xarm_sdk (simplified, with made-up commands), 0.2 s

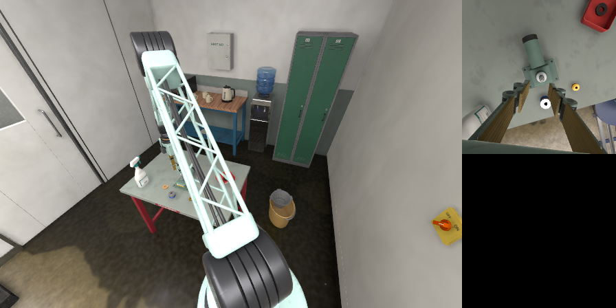R 664 -551 166, -1 0 -100, -91 42 1, 48. Camera 11 130 981, 28 -73 -62, -93 -36 0
arm.set_servo_cartesian([664.1, -551.3, 165.6, 179.5, -0.4, -114.7])
arm.set_gripper_position(234)

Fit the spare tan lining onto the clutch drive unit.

arm.set_servo_cartesian([703.1, -528.0, 161.7, 179.8, 0.0, -105.8])
